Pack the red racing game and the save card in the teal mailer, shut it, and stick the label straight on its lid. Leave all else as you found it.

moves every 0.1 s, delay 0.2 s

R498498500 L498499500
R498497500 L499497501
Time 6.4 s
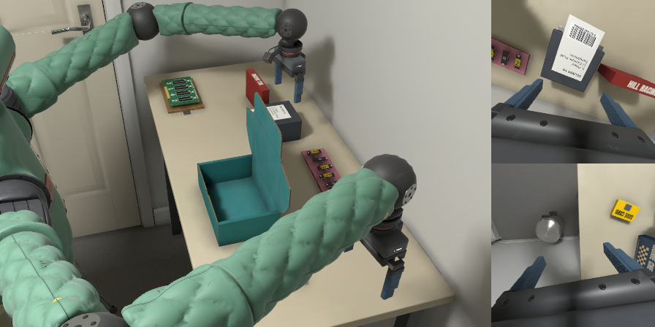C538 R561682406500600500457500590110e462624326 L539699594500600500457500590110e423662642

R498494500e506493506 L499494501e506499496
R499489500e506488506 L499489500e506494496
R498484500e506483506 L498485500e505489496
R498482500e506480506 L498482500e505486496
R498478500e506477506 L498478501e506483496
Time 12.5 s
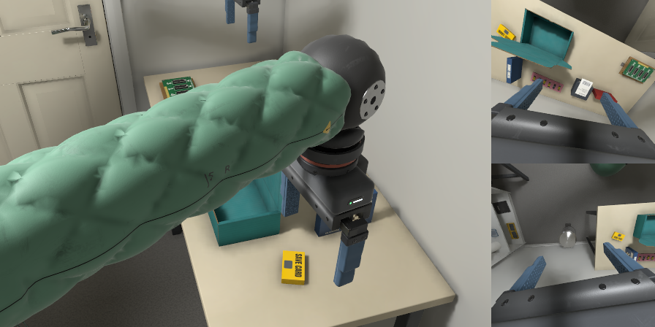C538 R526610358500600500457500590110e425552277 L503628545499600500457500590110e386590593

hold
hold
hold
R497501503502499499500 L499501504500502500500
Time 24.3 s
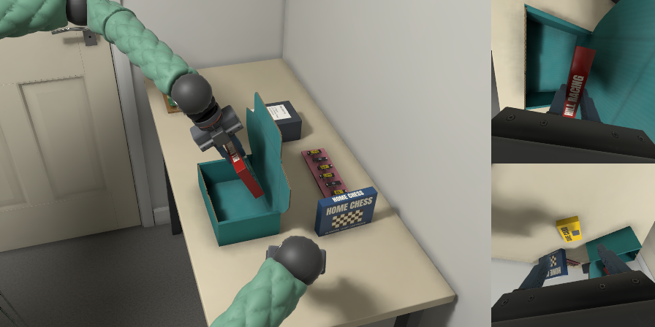C538 R533709438507574567401500510088e441689312 L501690500543589513586455524025e394626587

L505529500501500500500e507518489
L506525501e507517489
L506518502
L505512503
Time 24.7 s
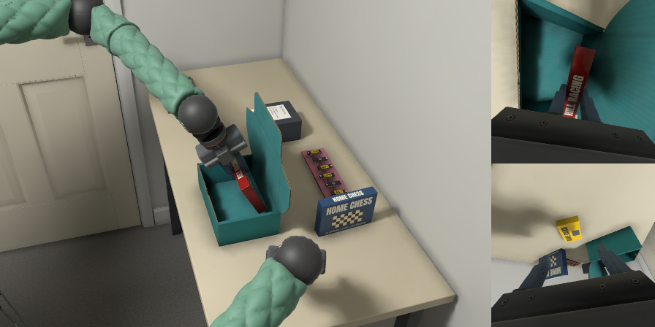C538 R533710438507574567401500510088e441689312 L504703500543589514586455524025e395632584

L503506502
L501503501500500499510
L500501500500500499505
L499499500
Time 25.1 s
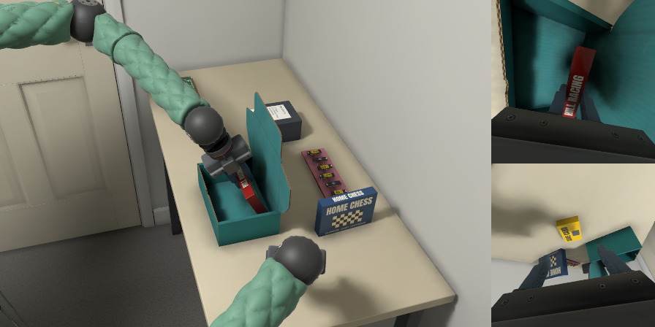C538 R533709438507574567401500510088e441689312 L507710501543589514586455524025e396635582

hold
L498499501500500500504
L497502500
L495505499500500500510
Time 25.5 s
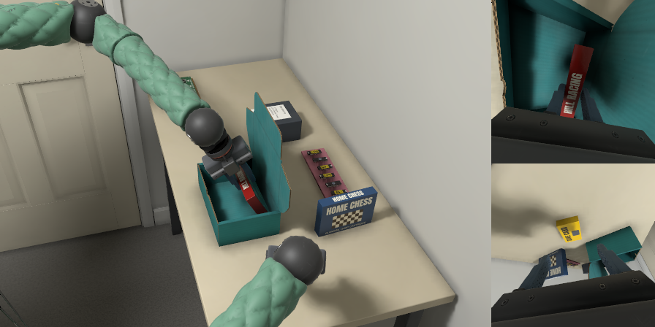C538 R533709438507574567401500510088e441689312 L507710500544589514586454524030e396636582

L493507499
L493509499500500501510
L493510499
L493511499499500502511
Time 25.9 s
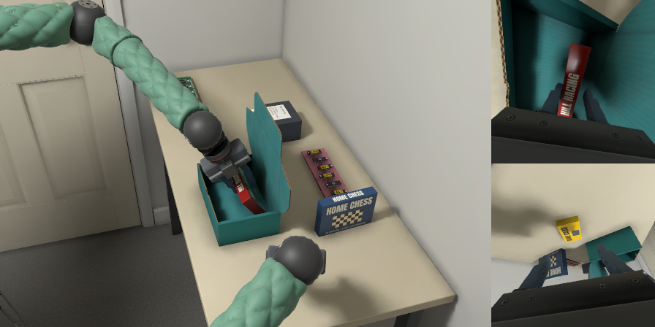C538 R533709438507574567401500510088e441689312 L506712500544589514586454524040e396637582

L494511499499500503500
L496512499499500504511
L498511500498500504500
L498510500498500505508
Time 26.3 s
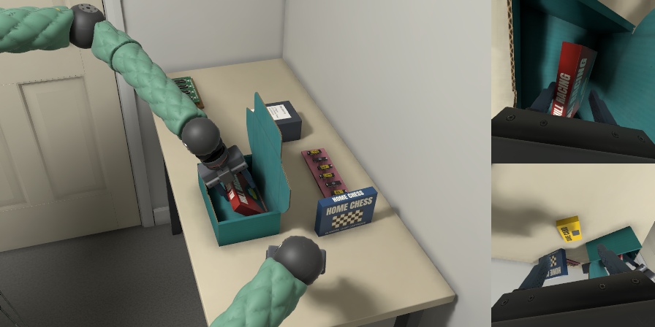C538 R533709438507574567401500510088e441689312 L503718500541590513587457524061e395640582

L499508501499500504500e507504492
L500507500499500504505e509501491
L501504501499500503500e507503492
L500502501499500502500
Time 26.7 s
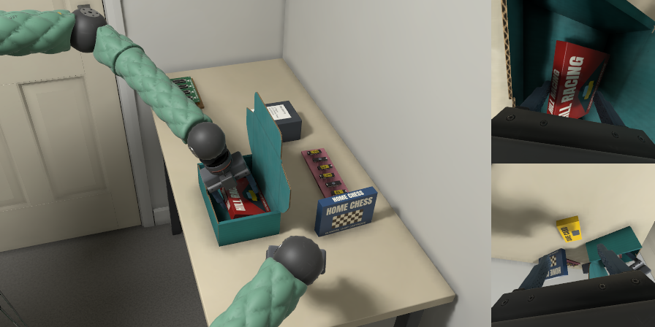C538 R533709438507574567401500510088e441689312 L503723499535593511590464525080e396642580

L498499501
L496496500
L496495499
L496496499
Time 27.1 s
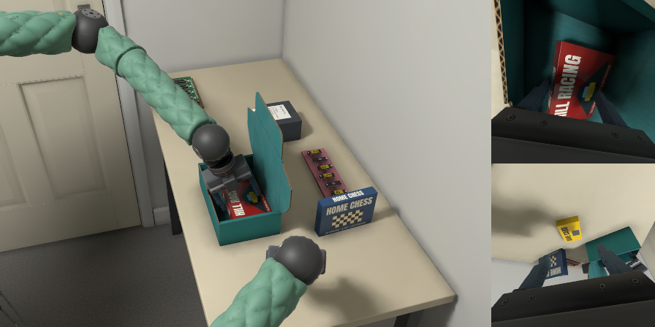C538 R533709438507574567401500510088e441689312 L503725500532594510591467525085e397642579

L498497500
hold
L499498501
hold
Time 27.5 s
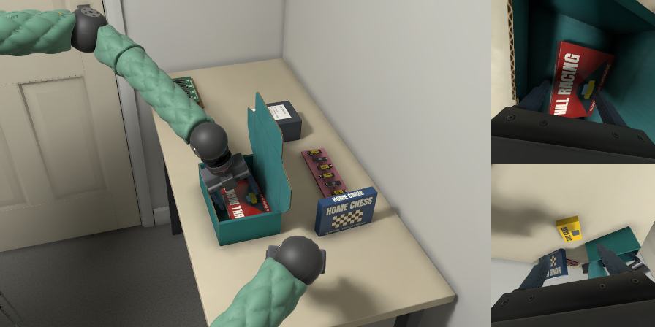C538 R533709438507574567401500510088e441689312 L502724499532594510591467525085e397641580

hold
L497494500
L496489500
L495480499500499501500
L492473498
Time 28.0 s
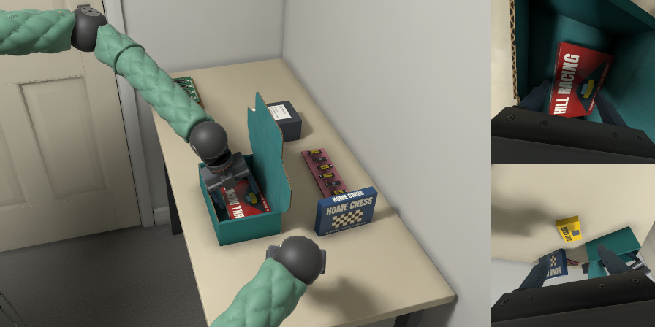C538 R533709438507574567401500510088e441689312 L502722499532594510591467525085e396641580

L490464497
L490459498500500500496e501480505
L490456499499500500500
L491456503498500501479
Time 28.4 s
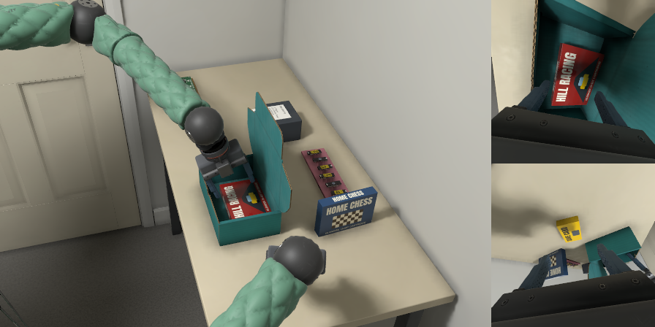C538 R533709438507574567401500510088e441689312 L499710499531595511591467526085e396636582

L494458512495501501500
L498457520493501501480
L501459529490501502500
L504462534488502503492e480492517
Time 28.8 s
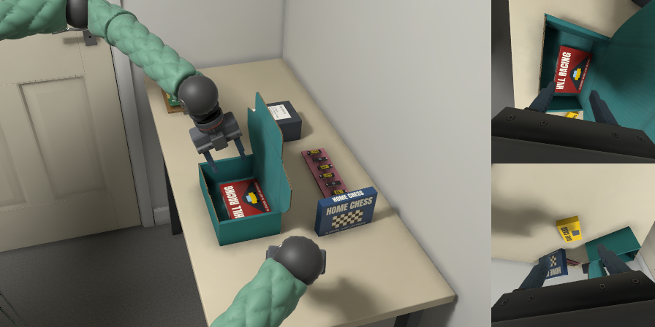C538 R533709438507574567401500510088e441689312 L497692501530595506591470527054e393628587

L505467540486502503500e477495518
L505471543485502502500
L506477547484502503500
L506481548483503503500
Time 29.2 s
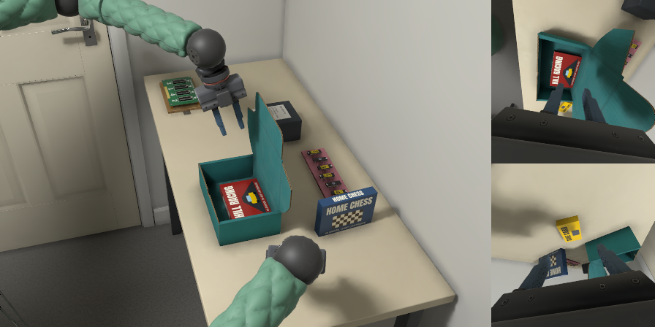C538 R533709438507574567401500510088e441689312 L499678517526596488593479529036e383623596

L506486549483503503500
L505492547484502503500
L506501547484502502500e497518499
L505510543485502502500e501519496
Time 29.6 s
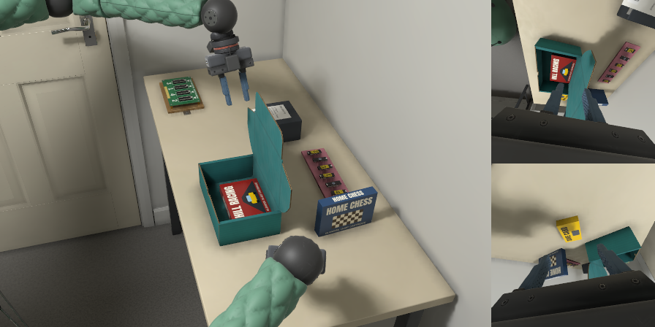C538 R533709438507574567401500510088e441689311 L502671537520591464595491529036e373626602

L503512534488501502500e505517494
L501508521493501501500
L500503509497500500500
L499500503499500500500
